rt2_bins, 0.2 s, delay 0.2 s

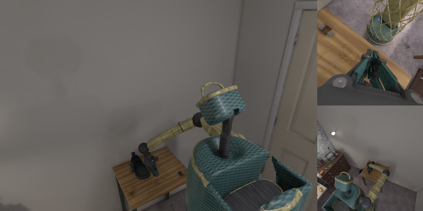R 610 118 136, -41 -20 -89, -44 90 0, 1. Camera -469 522 1313, 82 -35 -45, -42 -91 -5

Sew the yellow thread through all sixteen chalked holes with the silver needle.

0 128 128 127 128 128 128 255
